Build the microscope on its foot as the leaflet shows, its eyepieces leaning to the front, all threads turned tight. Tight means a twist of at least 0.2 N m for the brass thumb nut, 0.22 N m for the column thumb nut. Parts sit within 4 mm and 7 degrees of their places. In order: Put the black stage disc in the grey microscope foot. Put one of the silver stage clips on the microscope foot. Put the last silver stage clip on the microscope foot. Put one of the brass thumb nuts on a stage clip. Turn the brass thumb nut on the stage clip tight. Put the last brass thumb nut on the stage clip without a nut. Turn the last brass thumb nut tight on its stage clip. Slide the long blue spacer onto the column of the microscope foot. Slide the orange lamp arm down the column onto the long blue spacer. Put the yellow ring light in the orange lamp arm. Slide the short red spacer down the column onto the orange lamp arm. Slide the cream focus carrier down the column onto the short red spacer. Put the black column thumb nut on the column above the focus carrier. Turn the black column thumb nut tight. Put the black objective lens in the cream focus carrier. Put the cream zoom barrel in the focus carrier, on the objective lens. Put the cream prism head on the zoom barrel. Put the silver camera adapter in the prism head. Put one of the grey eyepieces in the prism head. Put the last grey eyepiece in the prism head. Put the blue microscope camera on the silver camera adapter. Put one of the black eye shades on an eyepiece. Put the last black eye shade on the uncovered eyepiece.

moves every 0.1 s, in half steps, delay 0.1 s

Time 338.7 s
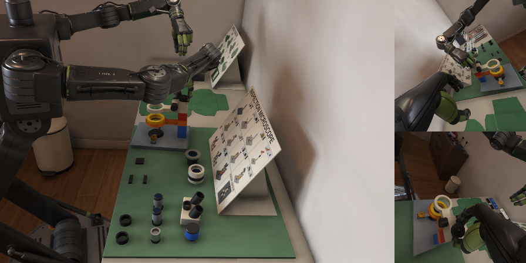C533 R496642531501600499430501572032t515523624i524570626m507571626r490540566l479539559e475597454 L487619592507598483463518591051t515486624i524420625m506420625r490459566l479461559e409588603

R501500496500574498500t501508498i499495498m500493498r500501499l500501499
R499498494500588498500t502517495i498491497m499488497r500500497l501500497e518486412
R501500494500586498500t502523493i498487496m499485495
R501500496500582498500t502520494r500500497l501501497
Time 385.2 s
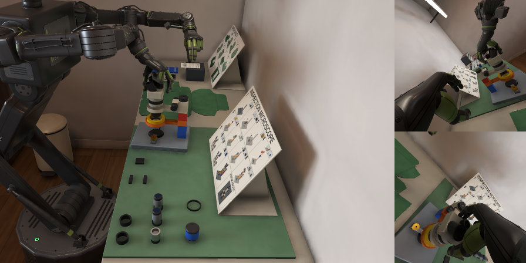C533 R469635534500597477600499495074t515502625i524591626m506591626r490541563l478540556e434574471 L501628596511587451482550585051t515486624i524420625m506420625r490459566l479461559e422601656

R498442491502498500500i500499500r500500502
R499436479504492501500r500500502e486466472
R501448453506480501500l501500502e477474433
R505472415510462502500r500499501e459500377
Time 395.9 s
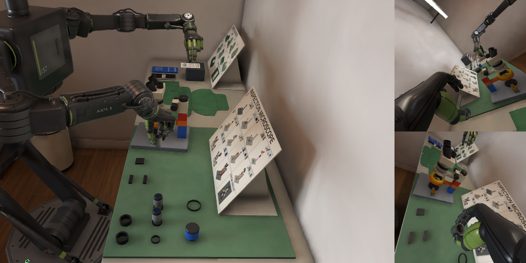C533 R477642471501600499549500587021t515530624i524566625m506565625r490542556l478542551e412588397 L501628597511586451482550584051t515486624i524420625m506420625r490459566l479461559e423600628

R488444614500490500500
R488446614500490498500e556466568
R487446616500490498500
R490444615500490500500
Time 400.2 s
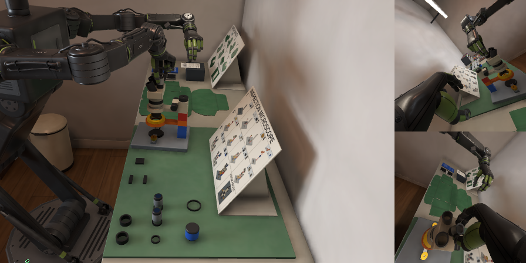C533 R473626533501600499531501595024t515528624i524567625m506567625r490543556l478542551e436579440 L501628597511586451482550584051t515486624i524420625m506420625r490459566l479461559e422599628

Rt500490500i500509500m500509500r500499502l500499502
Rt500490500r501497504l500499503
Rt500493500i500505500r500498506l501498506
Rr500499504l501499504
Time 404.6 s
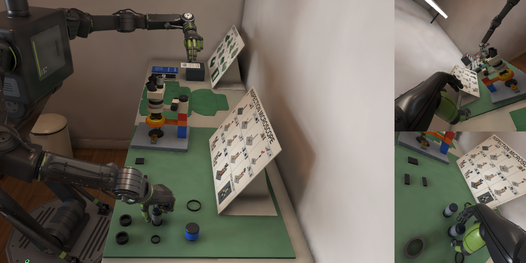C533 R481683417501600500569500573044t515517624i524576625m506577625r490540566l479539559e397609389 L501628597511586451482550584051t515486624i524420625m506420625r490459566l479461559e423600628

Rt500501500i500499500m500499500
Rt500512500i500488500m500488500
hold
Rt500511500i500488500m500488500
Rt500502500i500495500m500495500
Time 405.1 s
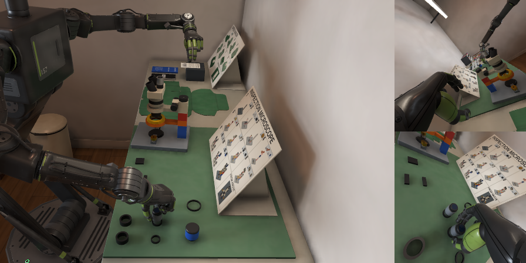C533 R481683417501600500569500573026t515526624i524567625m506567626r490540566l479539559e397608389 L501628597511586451482550584051t515486624i524420625m506420625r490459566l479461559e423600628

Rt500502499i499499499m500498499
Rt501510497i499497498m500496497r500500498l500501498
Rt501517495i498494498m500494497r500500497l501500497
Rm500493497l501501497
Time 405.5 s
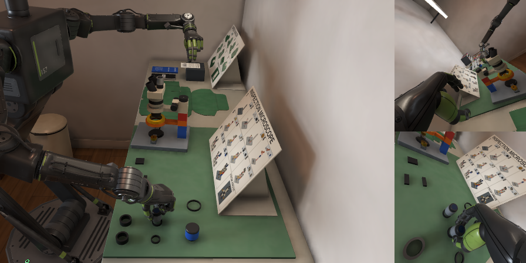C533 R481683417501600500569500573024t515526624i524565625m506566625r490540565l478539558e397608389 L501628597511586451482550584051t515486624i524420625m506420625r490459566l479461559e423600628

Rt501516496i499492498m499492497r500500497l501501498
Rt501515496r500500497l501500498
Rl500500498
Rr500500497l500500498
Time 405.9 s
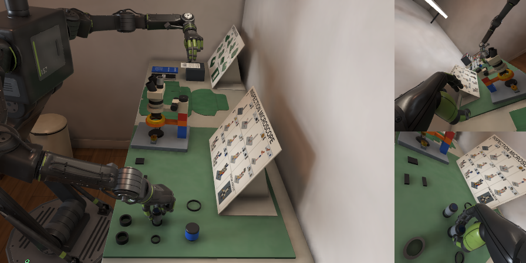C533 R481683417501600500569500573023t515528624i524565625m506566625r490540561l479540555e397608389 L501628597511586451482550584051t515486624i524420625m506420625r490459566l479461559e423600628

hold
R498482500r500501497l500501498
R498458500e499474494
R495438503
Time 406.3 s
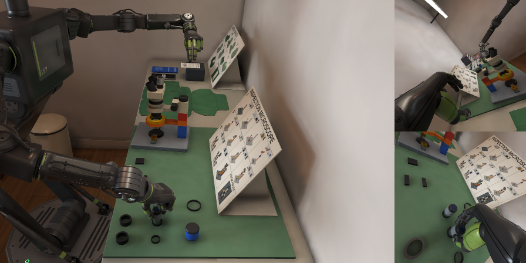C533 R481677417501600500569499573023t515528624i524565625m506565625r490541558l479541553e396606388 L501628597511586451482550584051t515486624i524420625m506420625r490459566l479461559e423599628

R489432512r500501498l500501498
R477434536500498500500
R467434564
R456434584498498500500r499502499
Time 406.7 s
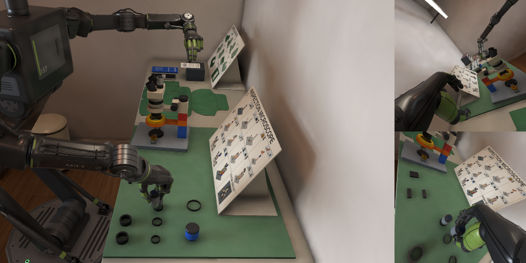C533 R477665425501600500568499573023t515528624i524565625m506565625r490541556l478542551e392599385 L501628597511586451482550584051t515486624i524420625m506420625r490459566l479461559e423599628

R450434593
R449434595499498498500e497464495
R449434597
R451432595
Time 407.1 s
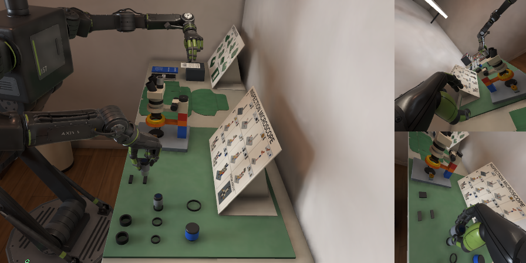C533 R465650448503600498567499574023t515528624i524565625m506565625r490543556l478542551e391591383 L501628597511586451482550584051t515486624i524420625m506420625r490459566l479461559e423599628

R451432595500498500500
R451434595500498498500
R451436597500498498500
R454436600499496496500e554466533
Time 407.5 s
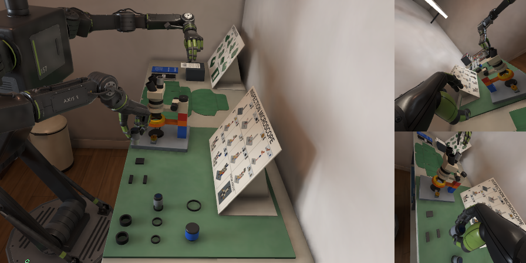C533 R457638467504600498566499575023t515528624i524565625m506565625r490543556l478542551e397586386 L501628597511586451482550584051t515486624i524420625m506420625r490459566l479461559e423599628

R461440604497492493500e566460544
R468446610496488489500e575464556
R476452613497484487500e580464572
R481456617495482485500
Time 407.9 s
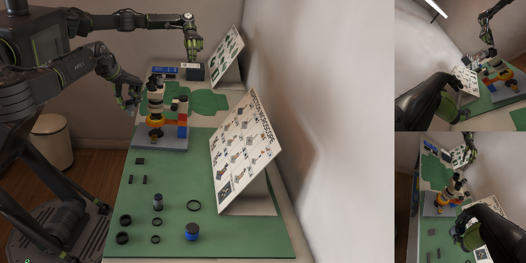C533 R450625494513599495557496582023t515528624i524565625m506565625r490543556l478542551e413578398 L501628597511586451482550584051t515486624i524420625m506420625r490459566l479461559e423599628

R487460618494480480500
R489460619497480479500
R489462619497478479500e557464610
R489462617497478479500e545464615
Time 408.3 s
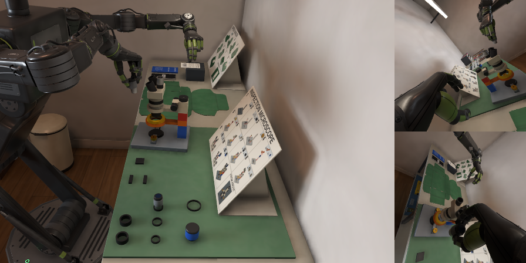C533 R449618517527596494545493589023t515528624i524565625m506565625r490543556l478542551e428570421 L501628597511586451482550584051t515486624i524420625m506420625r490459566l479461559e423599628

R491462617497478479500t500515496m501493498e535470613
R507470602498482481500e524482598
R531482577499486485500e515492569
R541504544500490492500
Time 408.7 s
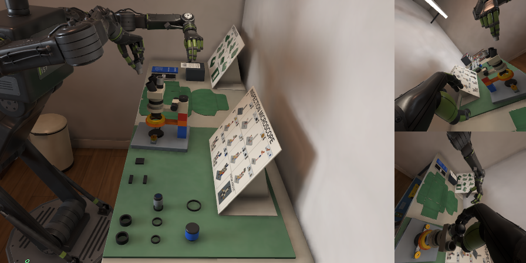C533 R453612540540591496530490595023t514528624i524565625m507566625r490543556l478542551e433565441 L501628598511586451482551584051t515486624i524420625m506420625r490459566l479461559e422599628

R536524514501496496500
R521526499
hold
hold
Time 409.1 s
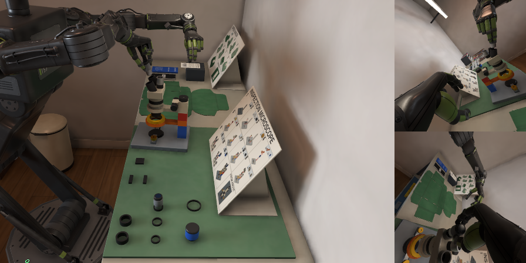C533 R458616541541591497529490595023t514528624i524565625m507566625r490543556l478542551e435568443 L501628597511586451482550584051t515486624i524420625m506420625r490459566l479461559e422599628

R497498497
hold
hold
hold
hold
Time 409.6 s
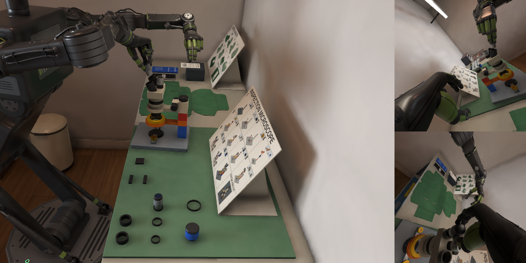C533 R458616541541591497529490595023t514528624i524565625m507566625r490543556l478542551e435569443 L501628597511586451482550584051t515486624i524420625m506420625r490459566l479461559e422599628

R497498497t502515496i498492498m499491497
hold
hold
R497498497500500498500
R499500498501498496500
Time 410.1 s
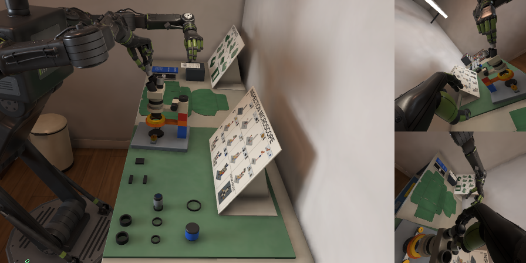C533 R458616541542591497529489595023t515528624i524565625m506565625r490543556l478542551e435569443 L501628597511586451482550584051t515486624i524420625m506420625r490459566l479461559e422599628

R499502496501498496500
R499504496503498497500
R499506498503498497500
R500508498
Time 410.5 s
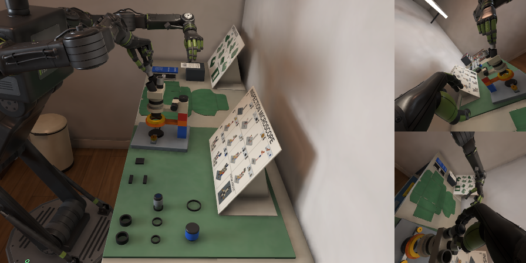C533 R458618541544590499527488595023t515528624i524565625m506565625r490543556l478542551e435570442 L501628597511586451482550584051t515486624i524420625m506420625r490459566l479461559e422599628

R502508499
R503508497
R503508497
R502506499
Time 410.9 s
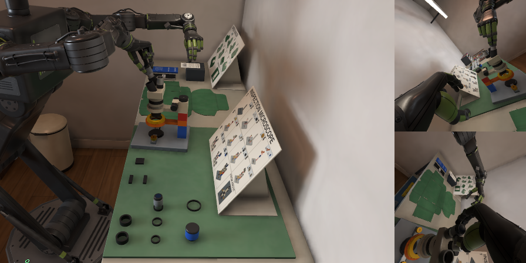C533 R459620541544590499527487595023t515528624i524565625m506565625r490543556l478542551e435572441 L501628597511586451482550584051t515486624i524420625m506420625r490459566l479461559e422599628

R502506499
R502508499
R502508499
R500508498
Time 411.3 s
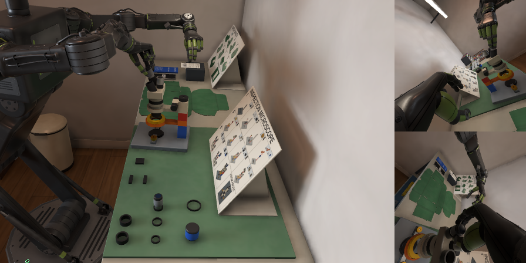C533 R460622541544590499527487595023t515528624i524565625m506565625r490543556l478542551e436573442 L501628597511586451482550584051t515486624i524420625m506420625r490459566l479461559e422599628

R500506498
R500504498
R499500498
hold
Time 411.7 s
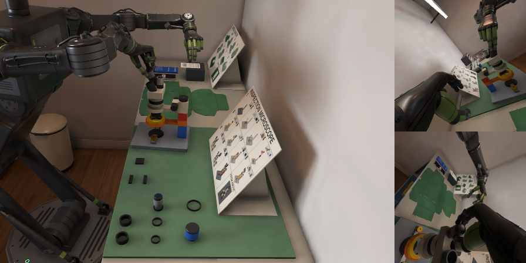C533 R461623541544590499527487595023t515528624i524565625m506565625r490543556l478542551e436574441 L501628597511586451482550584051t515486624i524420625m506420625r490459566l479461559e422599628

hold
Rt501511498i499494499m500495498
Rt500503500i500498500m500498500
Rt500499500i500501500m500501500
Rt500497500i500504500m500503500
Rt500495500i500506500m500507500
Rt500490500i500511500m500511500r500499502l500499501
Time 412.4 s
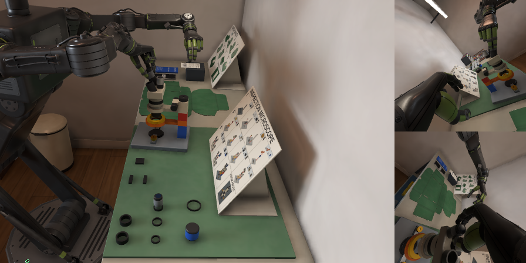C533 R461623541544590499527487595032t515523624i524570626m506571626r490543556l478542551e436574441 L501628597511586451482550584051t515486624i524420625m506420625r490459566l479461559e423599628

Rt500493500i500508500m500508500r500498506l501498505
Rr500498505l500498504
Rr500499507l501499506
Rl500499504
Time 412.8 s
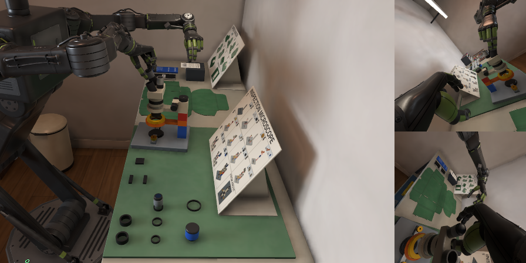C533 R461623541544590499527487595045t514517624i524577626m506577626r490541563l478539557e436574441 L501628597511586451482550584051t515486624i524420625m506420625r490459566l479461559e422599628

R496494499r500499504l501499504
R486474499r500500502l500500502
R474454498
R460448497r500500501
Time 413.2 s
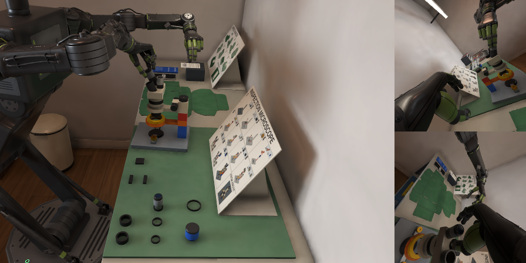C533 R458619541544590499527487595045t514517624i524577626m506577626r490540566l478539559e435571441 L501628597511586451482550584051t515486624i524420625m506420625r490459566l479461559e422599628

R451458489e491466496
R457490455500504508500e490486465
R471520419502508519500e486514429
R490540395502510525500e477530404
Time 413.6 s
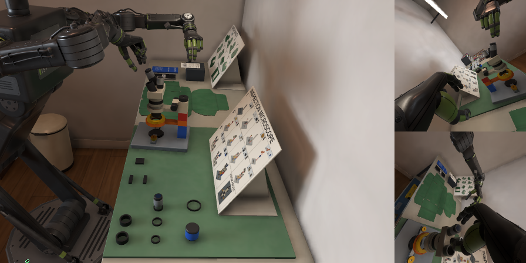C533 R450616532539592499531489594045t515517624i524577626m506577626r490540566l478539559e432569433 L501628598511586451482551584051t515486624i524420625m506420625r490459566l479461559e422599628

R502544385500510527500
R506544386500510525500
R505544388502510525500
R507546389502510525500
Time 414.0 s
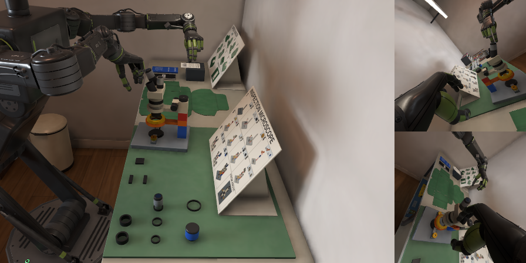C533 R450627505518598498540494591045t515517624i524577626m506577626r490540566l478539559e423577410 L501628597511586451482550584051t515486624i524420625m506420625r490459566l479461559e422599628

R512546388502508525500
R518548389501508521500e436526430
R525550393502506517500
R532552397502504511500
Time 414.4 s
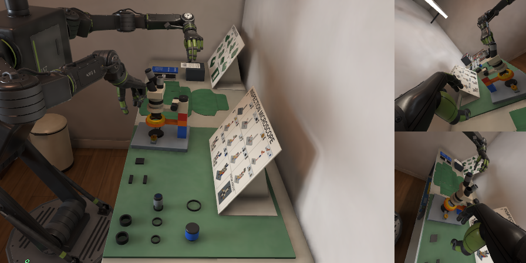C533 R455638482504600500546498589045t515517624i524577626m506577626r490540566l478539559e409584394 L501628597511586451482550584051t515486624i524420625m506420625r490459566l479461559e423599628

R540552400501502506500
R545554404
R547556404500500502500
R549556405
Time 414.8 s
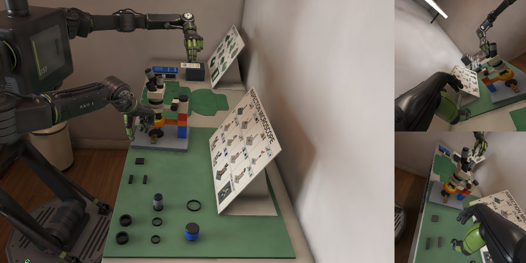C533 R463649463501600500547499588045t515517624i524577626m506577626r490540566l478539559e400591388 L501628597511586451482550584051t515486624i524420625m506420625r490459566l479461559e423599628

R549554405e489526495
R548554407500500500500e498524501
R548554408e506528508
R544556416e510530511
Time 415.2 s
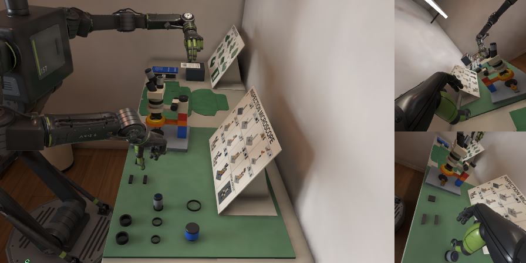C533 R474661443500600501547499588045t515517624i524577626m506577626r490540566l478539559e399597388 L501628597511586451482550584051t515486624i524420625m506420625r490459566l479461559e423599628

R535554428
R521546454498500500500
R509536478
R502522492
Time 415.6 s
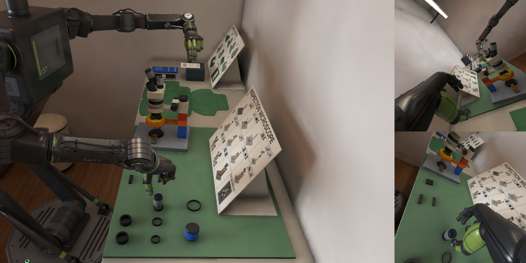C533 R480672432500600500547500588045t515517624i524577626m506577626r490540566l478539559e401603390 L501628597511586451482550584051t515486624i524420625m506420625r490459566l479461559e422599628

hold
R498498500500500500500
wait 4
R498498501
hold
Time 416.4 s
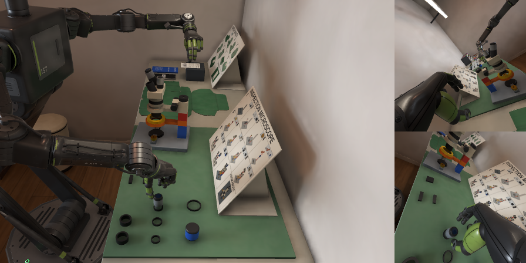C533 R480673432500600500547500588045t515517624i524577626m506577626r490540566l478539559e402604391 L501628597511586451482550584051t515486624i524420625m506420625r490459566l479461559e423599628

hold
R498500500
R500520498
R504540499502500499500
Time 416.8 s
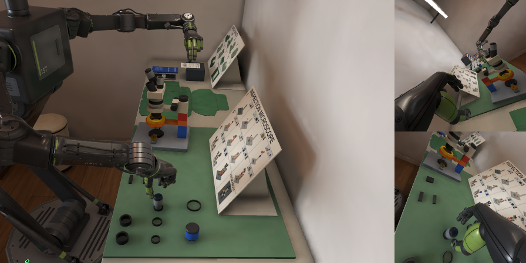C533 R480675432500600500547500588045t515517624i524577626m506577626r490540566l478539559e402605391 L501628597511586451482550584051t515486624i524420625m506420625r490459566l479461559e423599628

R504548499
R500542498
R496524499
hold
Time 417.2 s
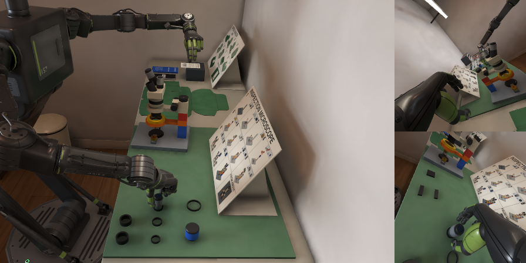C533 R481683432501600501547499588045t515517624i524577626m506577626r490540566l478539559e403610394 L501628597511586451482550584051t515486624i524420625m506420625r490459566l479461559e423599628

hold
Rt500506500i500493500m501494500
Rt500512500i500487500m501488500
Ri500487500m500488500
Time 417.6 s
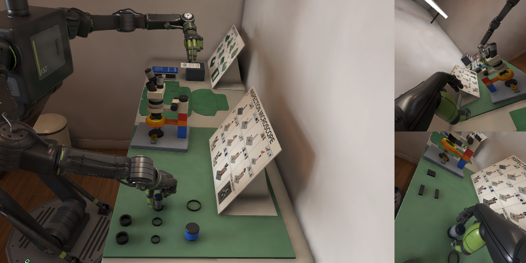C533 R481683432501600501547499588034t515522624i524571626m507572626r490540566l478539559e403610394 L501628597511586451482550584051t515486624i524420625m506420625r490459566l479461559e422599628

Rt500510500i500494499m500494499
Rt501499500
Rt501505499i499496499m500497499r500500499
Rt502511497i499492499m500493498r500500497l501500497
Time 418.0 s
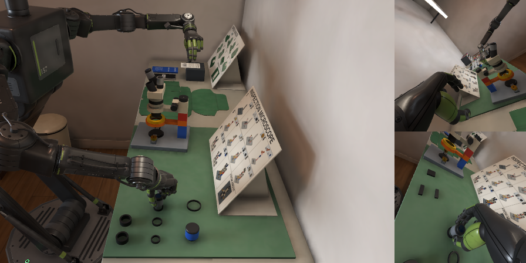C533 R481683432501600501547499588025t515526625i524565625m506566625r490540566l478539559e403610394 L501628597511586451482550584051t515486624i524420625m506420625r490459566l479461559e423599628

Rt502517495i499491498m499492497
Rr500500497
Rt501518495i498490497m499492497r500500497l501501498
Rl501501498
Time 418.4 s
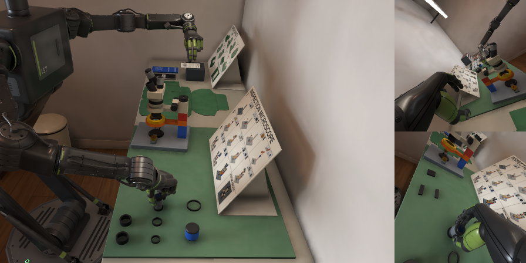C533 R481683432501600501547499588023t515527624i524564626m506565625r490540562l479540556e403610394 L501628597511586451482550584051t515486624i524420625m506420625r490459566l479461559e423599628

Rr500500497l500500498
Rr500500497l500500498
R498494500
R498472500r500501497l500501498
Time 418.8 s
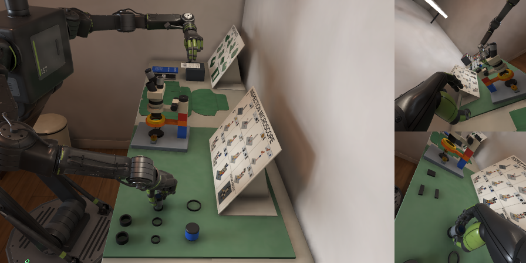C533 R481682432500600501547499588023t514527624i524564626m506565625r490540559l479540554e403610394 L501628597511586451482550584051t515486624i524420625m506420625r490459566l479461559e423599628

R498446500e498468489
R496430509
R491426522r500501499l500501498
R482424549
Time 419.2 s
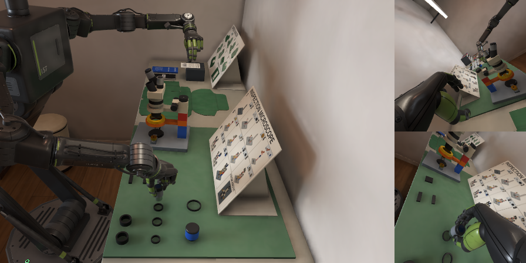C533 R480668436501600501547499588023t514527624i524564626m506565625r490541557l478541551e402602391 L501628597511586451482550584051t515486624i524420625m506420625r490459566l479461559e422599628

R476420575500500498500
R473418590499500496500r499501499
R472416594e517454506
R472414596500502498500e524448512
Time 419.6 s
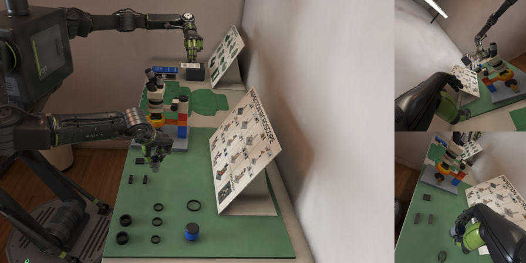C533 R475653453503600500547499588022t514527624i524564626m506565625r490542556l478542551e403594390 L501628597511586451482550584051t515486624i524420625m506420625r490459566l479461559e423599628

R472414596
R468418595501502496500
R469418598501502494500
R468426601502502490500
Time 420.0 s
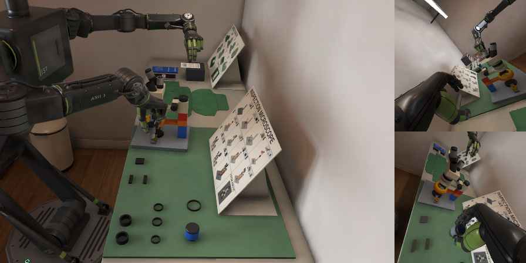C533 R469633477507600500548497588022t514527624i524564626m506565625r489542556l478542551e408584394 L501628597511586451482550584051t515486624i524420625m506420625r490459566l479461559e423599628

R465432605501504486500
R464440611500504482500e544450549
R463446615501506478500e549448563
R461450614502506474500
